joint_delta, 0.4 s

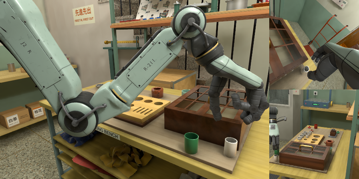R joints 61 19 115 -7 -98 8, 350 -493 135, 0 1 -100, 32 -95 -1, 48, tips 19 22 149, 31 89 150, 8 90 150, -13 48 80. Torso joints 615. Base. Camera -151 -499 351, 82 49 -29, 50 -87 -5

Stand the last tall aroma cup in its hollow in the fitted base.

R498470457482573530501t500499500i500499500m500499500r500500500 B500500500
